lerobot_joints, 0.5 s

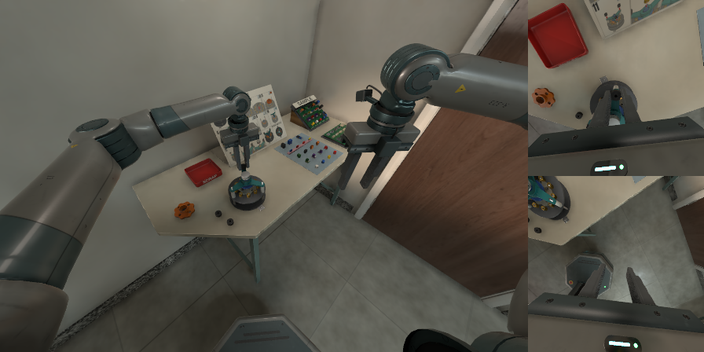R joints 106 56 -84 131 -71 98 -104, 439 -264 1008, 0 0 -100, 0 -100 0, 50. L joints 87 16 -85 78 86 -93 87, 682 42 876, 0 0 -100, 41 -91 0, 23. Torso joints 620. Base. Camera 138 -7 1348, 71 -5 -70, -7 -100 0
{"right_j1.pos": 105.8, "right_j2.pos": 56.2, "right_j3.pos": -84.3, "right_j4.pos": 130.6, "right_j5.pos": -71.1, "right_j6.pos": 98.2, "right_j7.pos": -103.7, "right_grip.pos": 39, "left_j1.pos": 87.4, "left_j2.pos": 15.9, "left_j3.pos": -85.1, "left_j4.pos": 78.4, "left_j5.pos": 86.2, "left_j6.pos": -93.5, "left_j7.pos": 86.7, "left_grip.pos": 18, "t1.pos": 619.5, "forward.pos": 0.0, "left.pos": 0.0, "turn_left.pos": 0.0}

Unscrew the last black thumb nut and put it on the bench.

{"right_j1.pos": 105.7, "right_j2.pos": 56.2, "right_j3.pos": -84.4, "right_j4.pos": 130.6, "right_j5.pos": -71.1, "right_j6.pos": 98.2, "right_j7.pos": -103.7, "right_grip.pos": 39, "left_j1.pos": 86.6, "left_j2.pos": 15.8, "left_j3.pos": -83.2, "left_j4.pos": 78.3, "left_j5.pos": 85.2, "left_j6.pos": -94.8, "left_j7.pos": 151.1, "left_grip.pos": 0, "t1.pos": 619.9, "forward.pos": -0.1, "left.pos": 0.1, "turn_left.pos": 0.0}
